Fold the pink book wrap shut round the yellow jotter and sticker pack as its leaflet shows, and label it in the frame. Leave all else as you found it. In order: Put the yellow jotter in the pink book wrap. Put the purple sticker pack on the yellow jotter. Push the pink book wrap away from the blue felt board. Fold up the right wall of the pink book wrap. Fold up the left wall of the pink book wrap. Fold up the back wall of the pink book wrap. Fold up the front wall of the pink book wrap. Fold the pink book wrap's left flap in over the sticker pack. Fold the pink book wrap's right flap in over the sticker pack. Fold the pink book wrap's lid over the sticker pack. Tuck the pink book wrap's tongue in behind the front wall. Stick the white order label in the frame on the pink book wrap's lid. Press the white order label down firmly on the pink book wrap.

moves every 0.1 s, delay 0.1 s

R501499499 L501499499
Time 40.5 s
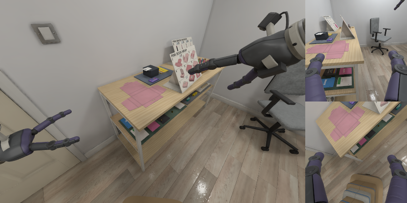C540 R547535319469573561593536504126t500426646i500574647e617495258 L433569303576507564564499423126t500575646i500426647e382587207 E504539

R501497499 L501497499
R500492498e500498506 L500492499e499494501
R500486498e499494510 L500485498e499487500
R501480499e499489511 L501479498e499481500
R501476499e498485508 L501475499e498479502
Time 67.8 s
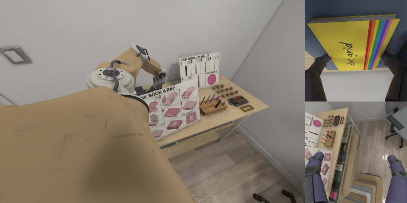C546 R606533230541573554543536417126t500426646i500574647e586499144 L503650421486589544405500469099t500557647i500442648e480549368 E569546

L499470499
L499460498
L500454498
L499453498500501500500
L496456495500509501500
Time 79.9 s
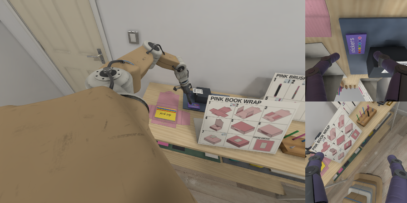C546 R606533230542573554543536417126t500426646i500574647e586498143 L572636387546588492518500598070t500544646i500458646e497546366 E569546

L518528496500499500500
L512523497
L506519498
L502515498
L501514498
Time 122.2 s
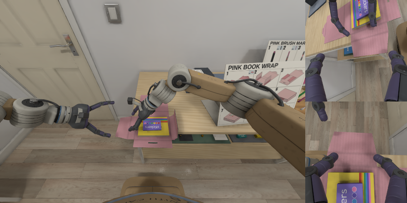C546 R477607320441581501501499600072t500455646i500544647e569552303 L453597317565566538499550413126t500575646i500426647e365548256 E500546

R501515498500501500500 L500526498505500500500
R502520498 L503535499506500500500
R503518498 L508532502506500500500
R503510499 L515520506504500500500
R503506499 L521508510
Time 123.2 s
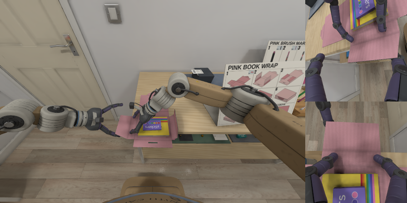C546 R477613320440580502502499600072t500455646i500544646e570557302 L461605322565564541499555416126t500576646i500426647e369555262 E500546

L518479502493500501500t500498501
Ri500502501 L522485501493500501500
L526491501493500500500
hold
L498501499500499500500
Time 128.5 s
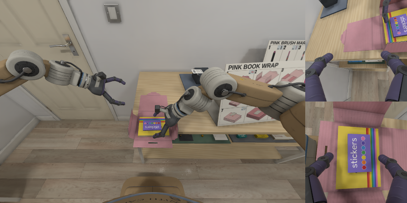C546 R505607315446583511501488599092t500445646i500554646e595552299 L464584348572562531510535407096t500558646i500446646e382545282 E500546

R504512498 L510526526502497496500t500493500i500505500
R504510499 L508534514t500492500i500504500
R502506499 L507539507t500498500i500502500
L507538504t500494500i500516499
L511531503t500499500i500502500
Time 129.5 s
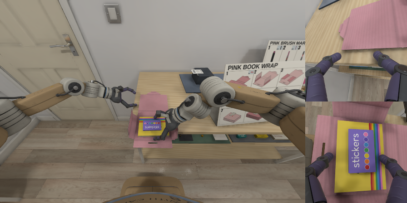C546 R505612314445582515502483598093t500445646i500555646e597556298 L473610362574557535516536408057t500540646i500466646e395560289 E500546

R501505495510500499500
R501505496509500499500 L502498499
R501505497506500499500i500497501 L510498499t500501500
L519498499
Rt500497500i500496501 L524499499
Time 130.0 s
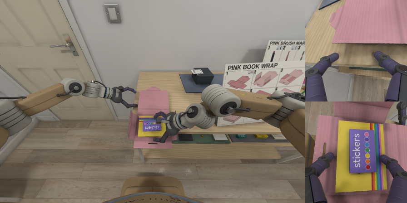C546 R505611313445579527501468595093t500447646i500556646e598558297 L475610362574557535516536408072t500545646i500456647e396560290 E500546

L523498499
R501506501495500499500t500496500i500495501 L514497500
R501506503489500499500 L506495501
R501507505486500499500t500495500i500494501 L502494501
R501507504487500499500 L502492501e501493503
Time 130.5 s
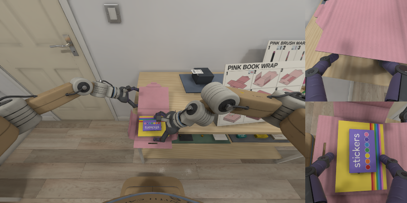C546 R505612314445580521501475597093t500446646i500556646e598557298 L483609363574557535516536408073t500545646i500456647e400561292 E500546

R501507502491500499500 L501486497
R501506499 L500479491
L500476486t500499500
Rt500499500 L501476483
Ri500498501 L501480481
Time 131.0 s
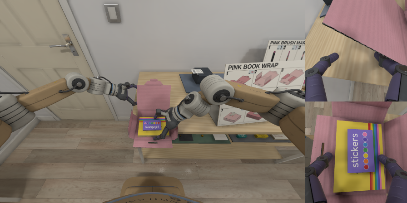C546 R505612315445582511502487599093t500444646i500553647e597556298 L483602360574557535516537408072t500545646i500456647e397557291 E500546

Rt500500499 L500484483
L498501498
L494517515
L482521520
L469513515t500501501
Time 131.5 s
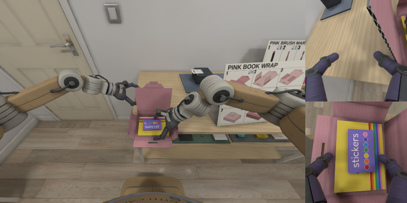C546 R505612315445582512502487599093t500444645i500554647e597556298 L482599358574557535516536408072t500544646i500456647e395557290 E500546

Rt500500501 L460498506t500501500
Ri500498500 L458485498
Rt500501501 L466470489e475481486
L478459482
L483451479
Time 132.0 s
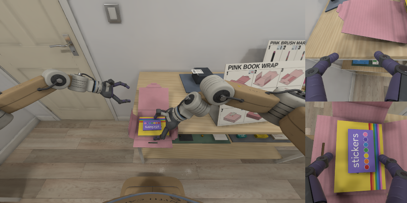C546 R505612315445582512502487599093t500444646i500554647e597556298 L465599361574557536516536408073t500545646i500456647e387553285 E500546

L486454479
Ri500498501 L491470486
L497487494
hold
Rt500501501
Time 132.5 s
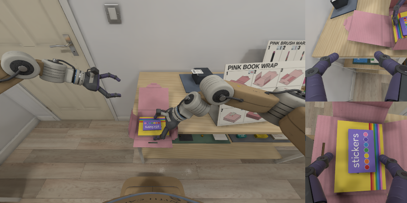C546 R505612315445583511501488599093t500445646i500554646e597556298 L457580353574557536516536408073t500545646i500456647e379546279 E500546

R501503498t500501500i500493500 L502499496499501500500t500506500i500494500
R500492499i500494500 L505501479496503502500t500517500i500482500
R499479500 L509504461493506503500t500518500i500481500
R500472505498500499500i500499500 L512505450491508503500t500514500
R504477512495500498500t500511500i500487500 L512506448490508503500t500506500e495497495
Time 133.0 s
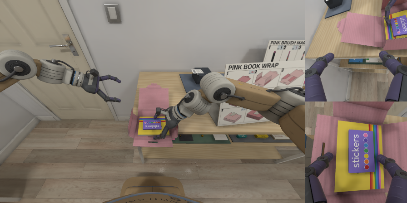C546 R505608315445583511501488599088t500445646i500550646e596553298 L459581344574560529512532406100t500559646i500443647e378545277 E500546

R509489520493500497500t500525499i500467496 L515508451492507504500e497497497
R513500524492500497500t500539493i500448485 L520510453494506503500i500499500
R513508519494501497500t500496500i500509500 L528512457498504502500
R510512510497501498500 L533513461502502501500
R506513503t500477503 L536513463504501501500
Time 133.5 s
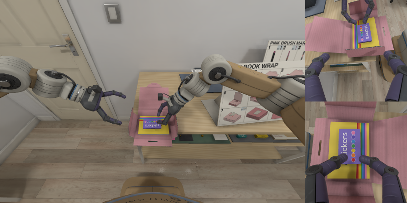C546 R509605324449586502501499600021t500475643i500512640e593547300 L468587320573567515500521402112t500565646i500436647e375546275 E500546

R504511500 L537514465505501501500
R503507498 L538518469507500501500
L539522472510500502500
Rt500499500 L538527479512499503500e535525523
L535530485514498503500e538532518
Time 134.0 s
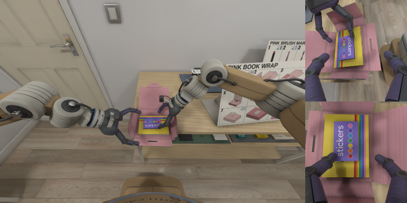C546 R511609325450586501502500600078t500453646i500547646e594550300 L488596304571567522499532405113t500565646i500436647e384555283 E500546

L527532492514498503500e529539506
L516530500512499503500
Rt500498500 L507519510508499502500
L502506516
L500489514
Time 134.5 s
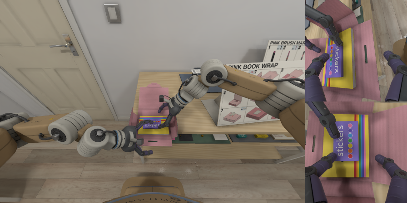C546 R511609325449586501502500600078t500452646i500547646e593550300 L499611302567564537499551414112t500565646i500436647e397571285 E500546

L500477509
L500474510
Rt500498501 L500477516t500497500
L500486523t500495501
Rt500498501 L500494523t500494501
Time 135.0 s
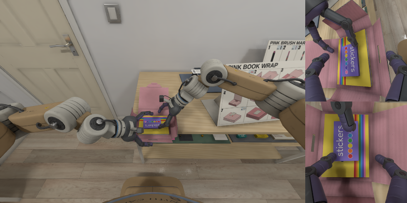C546 R511609325449586501502500600078t500452646i500547646e593550300 L499602309568564537499552414116t500569645i500436647e398563290 E500546

L501497504t500494501
L502498483t500494501
L506505480t500495501
R501500498 L508513490
R498493499t500498500 L506511497
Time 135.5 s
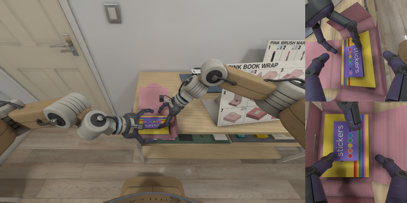C546 R511609325449586501502500600078t500452646i500547646e593550300 L500602309567564538499552414110t500563646i500436647e399563291 E500546

R496485500 L502504500t500500501
R496486507 L501499508t500502500
R498493515t500501499 L500498517t500503500
R500498521 L500499523
R501498522t500501500 L500499523e499496501
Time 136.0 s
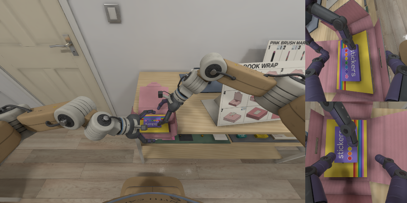C546 R510605329450587501502500600080t500450646i500547646e590546301 L502605313567564537499551414111t500564646i500436647e400566290 E500546

R501498521 L501498522
R501498521 L501498522t500500499
R500499521 L501498522
R500499519 L499497519
R501498512 L492488505499500499500t500499500
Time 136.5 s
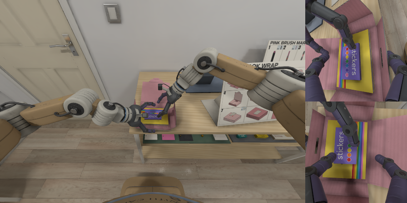C546 R510605340450586501501500600079t500451646i500547646e584543303 L502605325567564537499551414113t500566646i500436647e400564291 E500546

L484477489498501499500
L474468488496501498500
R500499498 L467466497494501498500
L463469509492501499500
L462475517491501500500
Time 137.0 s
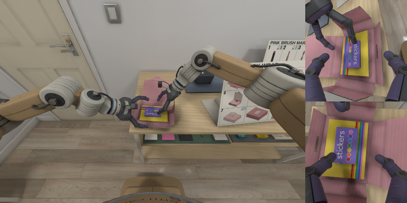C546 R510605344450586501501499600079t500451646i500547646e581542303 L492594325569564534499547412112t500565646i500436647e391556288 E500546

L462483526490500502500
L462489532489499504500e498477502
L464492534489499505500
L463492535489498506500
L465494534490498506500
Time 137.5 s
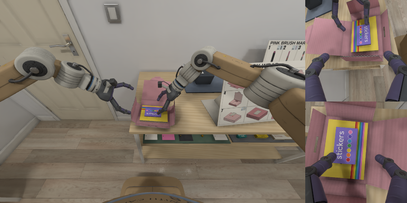C546 R510605344450587501502499600079t500451646i500547646e581542303 L472586338567571522498530405112t500565646i500436647e387545286 E500546

L468494532490498505500e525468516
L480495519494499504500
hold
hold
L501499498
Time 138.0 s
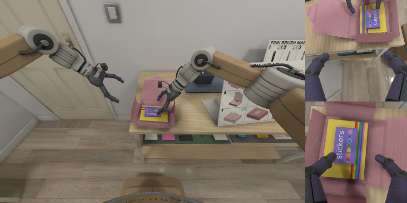C546 R510605344450587501502499600079t500451646i500547646e581542303 L459584350562577513499517401112t500565646i500436647e394533291 E500546

hold
hold
R494500503500505500500 L514500484504505494500
R488501507500509500500 L528501470508510489500
R491504505500507500500 L533505465508509490500
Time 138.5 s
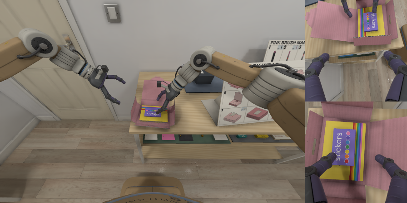C546 R508605345450587503506500600079t500451646i500547646e580542303 L462584347566574513495521402112t500565646i500436647e392535290 E500546

R499508502 L536509466506506493500
R505510499 L538513468505503496500
R506509498 L539515468505501497500
R505506497 L537515470505500498500e504515501
R504506498t500501500 L536516474505500499500e510515505
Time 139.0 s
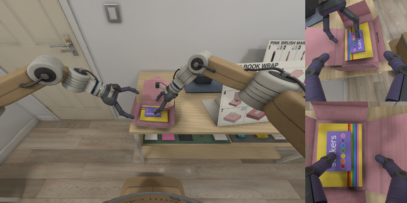C546 R507608347449586505511500599079t500451646i500547646e579545303 L481591331573566516491532406112t500565646i500436647e387548287 E500546

L536518480508500500500
L537520485511499502500
L536520489513498502500
L533519493512498502500
L522512504508499502500
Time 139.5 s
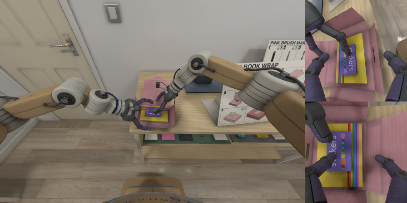C546 R508608347449586504511501599079t500452646i500547646e579545303 L500601323571564528491548412112t500565646i500436647e396557290 E500546

L510502515
Rt500501501 L503494520
L502490521
L502493521t500499501
L503497519t500498501
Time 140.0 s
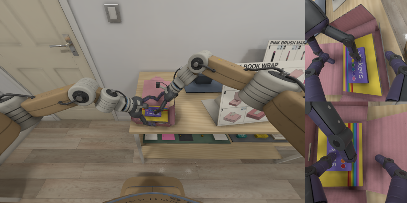C546 R508608347449586504511501599079t500452646i500547646e579545304 L504601332570564531491551415114t500567645i500436647e402559293 E500546

L502499512t500496502
L501497502t500494502
L499492486t500494502e494495499
L495486473t500495501e488492497
L482479474498500499500e478488492
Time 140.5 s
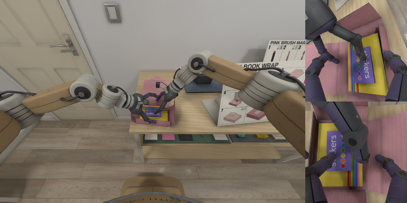C546 R508608347449586504511502599079t500451646i500547646e579544303 L504599332570564531491551415112t500564647i500436647e403557294 E500546

L469475485495501498500t500499500e470485487
R505501496 L457476499493502498500t500502499e468483484
R509496494 L453479512491502499500e470481484
R510491494e513495499 L454484526490501502500e486479493
R508488495 L459488535489500505500
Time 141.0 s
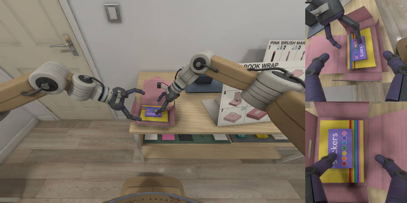C546 R510607345450587505511501599078t500452647i500547646e581544303 L485588331572565524491543410111t500564646i500436647e389550287 E500546

R506491496 L462490540488499506500
Rt500499499 L464491541488498506500
L466492539489498507500
L468494536489499507500e546459522
L478494525493499505500
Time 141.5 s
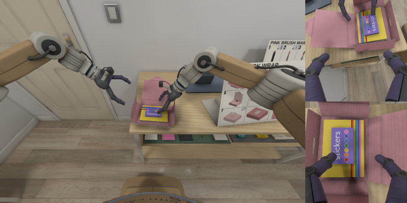C546 R511605344450587506510500599079t500452646i500547646e585543302 L465585351565575510489522403112t500564646i500436647e396537292 E500546

L489493513
hold
hold
hold
hold
L501499498
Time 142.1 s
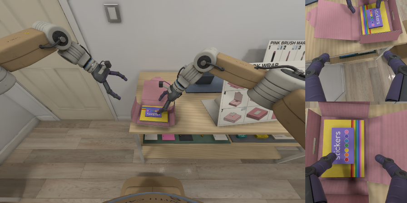C546 R511605344450587506510500599079t500452646i500547646e584543302 L461584356563578507490518402112t500564646i500436647e405529296 E500546

L501499497
hold
hold
R502503498 L506513497t500497500i500502500
R503507498 L512526496t500487500i500512500
R504510498 L515533496500499500500
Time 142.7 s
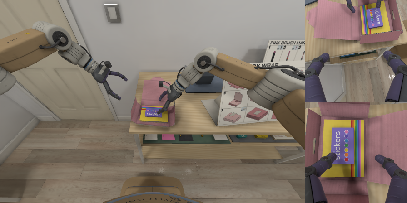C546 R511606344450587506510500599079t500452646i500547646e585543303 L461586356563578507490518402111t500564646i500436647e405530296 E500546

R504509498 L515529496i500511500
L520517495t500496500i500505500
R502504498 L526504495t500497500i500505500
Rt500500501 L530497495t500502500i500502500
L531496495t500496501i500517499
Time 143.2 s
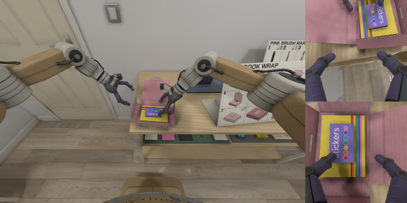C546 R512608344450586505511500599079t500452645i500547646e585545302 L471598355563578508490517402085t500551646i500450647e407539298 E500546

L530496495t500499500i500502500
L530498495t500488500i500516499
L529504496t500499499i500494500
L525510496i500494500
Rt500501501 L519516497
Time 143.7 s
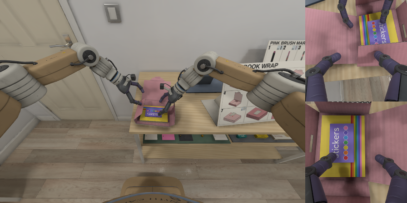C546 R512608344450586505511501599079t500452646i500547646e585545302 L486598353562578507490517402066t500544646i500462646e415540300 E500546

R501500498 L512518497t500503500
R500485498 L505512498t500502500
R499466498 L501504498t500502500
R498452498 Lt500502500
R498453497501498499500t500499499e493466501
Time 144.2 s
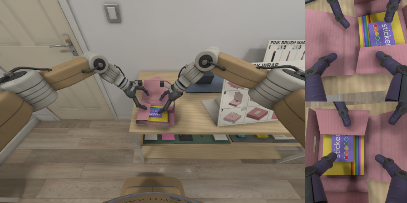C546 R512605344450587505511500599078t500452647i500547646e585541302 L492604352562578507490517402079t500548646i500453647e418544301 E500546

R500459494505490495500e492457498 Le502497501
R504466491510481491500e491455495
R507477489513475488500e489458493 L500498498t500501501
R509488487513473486500e489468493
R509494487514472486500e491474493
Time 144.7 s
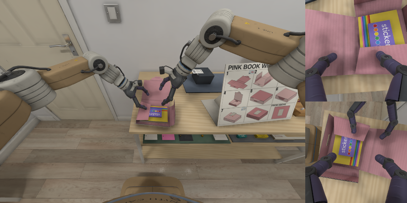C546 R514584341458591506487487598079t500452646i500547646e583521300 L492604352563578508490517402080t500549646i500453647e418543301 E500546

R509497487514472486500e492475492
R510498486515471485500
R510498486515471485500
R509499486514472486500
R509499486514472486500 Lt500500499
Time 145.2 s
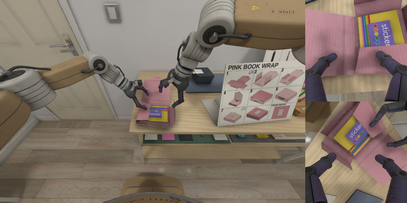C546 R519582336478596515436474573079t500452646i500547646e581509296 L492604352563578508490517402080t500549647i500453647e418543301 E500546

R510499486514473486500
R510499486514472486500
R510500486515472485500
R510502486515472486500e499489493
R510507486514472486500
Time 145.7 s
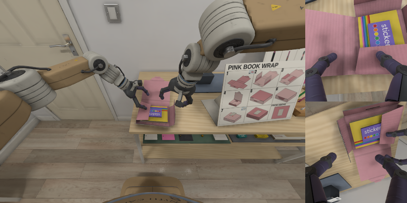C546 R524583330490594533405481524079t500452646i500547646e581502293 L492604352563578508490517402080t500549646i500453647e418543301 E500546

R511515487513473486500
R509527491509482490500
R504537494504491495500
R494532498504497499500 Lt500500501
R484521499506499501500
